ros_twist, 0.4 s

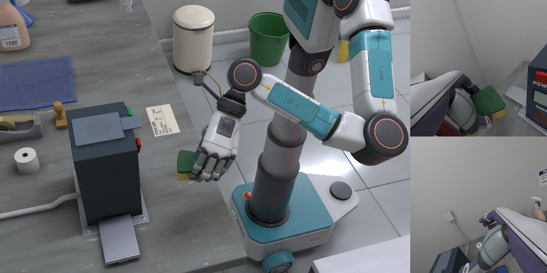R 511 -29 455, 39 81 -43, 91 -41 4, 93, tips 15 -10 122, 21 103 119, 4 105 123, -13 105 119, -28 101 98. L 480 407 208, 35 -4 -94, -38 -92 -11, 47, tips 17 -13 123, 21 -75 123, 4 -75 123, -13 -70 120, -28 -71 108. Camera 704 1041 1004, -24 -65 -72, -95 30 5

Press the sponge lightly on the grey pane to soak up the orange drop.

right_twist: {linear: {x: 0.000, y: 0.000, z: 0.000}, angular: {x: 0.00, y: 0.00, z: 0.00}}
right_gripper: {position: 0.093}
right_thumb: {thumb_x: 0.000, thumb_y: 0.000, thumb_z: 0.000}
right_index: {index_x: 0.000, index_y: 0.000, index_z: 0.000}
right_middle: {middle_x: 0.000, middle_y: 0.000, middle_z: 0.000}
right_ring: {ring_x: 0.000, ring_y: 0.000, ring_z: 0.000}
right_little: {little_x: 0.000, little_y: 0.000, little_z: 0.000}
left_twist: {linear: {x: -0.050, y: 0.055, z: -0.225}, angular: {x: -0.02, y: 0.01, z: 0.21}}
left_gripper: {position: 0.033}
left_thumb: {thumb_x: 0.000, thumb_y: 0.000, thumb_z: 0.000}
left_index: {index_x: 0.000, index_y: 0.000, index_z: 0.000}
left_middle: {middle_x: 0.000, middle_y: 0.000, middle_z: 0.000}
left_ring: {ring_x: 0.000, ring_y: 0.000, ring_z: 0.000}
left_little: {little_x: 0.000, little_y: 0.000, little_z: 0.000}
